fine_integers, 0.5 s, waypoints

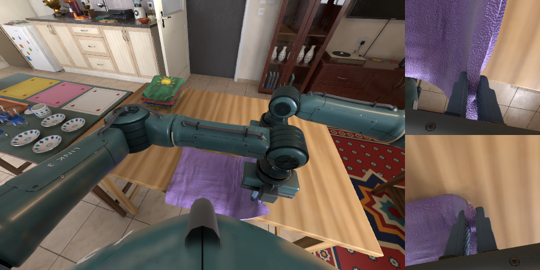R 428 -187 876, 4 4 -100, -25 -97 -5, 10. L 278 -151 875, 0 -4 -100, -25 -97 4, 13. Base. Head 0 45. Camera 111 0 1280, 71 0 -71, 0 -100 0
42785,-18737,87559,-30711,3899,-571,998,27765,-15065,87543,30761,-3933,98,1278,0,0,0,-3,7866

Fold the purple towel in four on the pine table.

43585,-15326,91438,-31388,3980,-783,512,28513,-11552,91464,29951,-3815,89,695,2,-3,-1,-3,7874
